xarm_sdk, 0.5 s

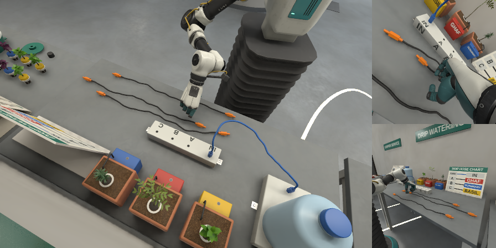R 330 -367 33, -12 -5 -99, 98 -18 -11, 15, tips 17 25 106, 17 68 108, 6 43 74, -10 41 66, -21 39 59. Base. Camera 834 -410 681, -55 3 -83, -8 99 9
arm.set_servo_cartesian([329.6, -366.8, 32.8, -173.7, 4.2, 79.7])
arm.set_gripper_position(137)
arm.move_thumb(17.4, 25.5, 106.0)
arm.move_index(17.0, 68.5, 107.7)
arm.move_middle(6.2, 43.5, 74.3)
arm.move_ring(-9.8, 40.6, 66.4)
arm.move_little(-21.5, 39.2, 59.5)
base.move(0.0, 0.0, 0.0)

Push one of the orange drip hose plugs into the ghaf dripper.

arm.set_servo_cartesian([386.6, -252.9, 48.8, -178.1, -22.3, 87.9])
arm.set_gripper_position(138)
arm.move_index(17.6, 68.8, 107.7)
arm.move_middle(6.2, 43.5, 74.5)
arm.move_ring(-9.8, 40.9, 65.7)
arm.move_little(-21.7, 39.3, 59.6)
base.move(-0.1, -0.1, 0.0)
